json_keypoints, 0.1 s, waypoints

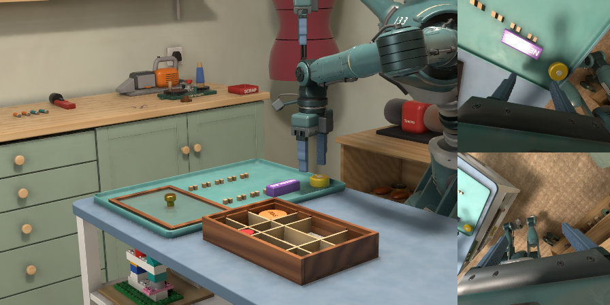R 356 -217 322, 0 0 -100, 0 -100 0, 110. L 347 260 76, 1 1 -100, -55 -83 -1, 68. Base. Camera 412 1850 495, 8 -97 -24, -100 -7 -3
{"right": {"points": [355.5, -216.8, 441.7, 355.5, -151.8, 321.7, 355.5, -281.8, 321.8]}, "left": {"points": [346.8, 258.7, 196.3, 323.0, 223.1, 75.8, 371.9, 296.6, 76.8]}, "base": [0.0, 0.0, 0.000]}

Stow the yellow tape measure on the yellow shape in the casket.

{"right": {"points": [355.5, -216.9, 441.8, 355.5, -151.9, 321.8, 355.5, -281.9, 321.8]}, "left": {"points": [325.9, 204.2, 188.3, 297.8, 169.7, 68.4, 353.1, 238.5, 68.2]}, "base": [0.1, 0.0, 0.000]}
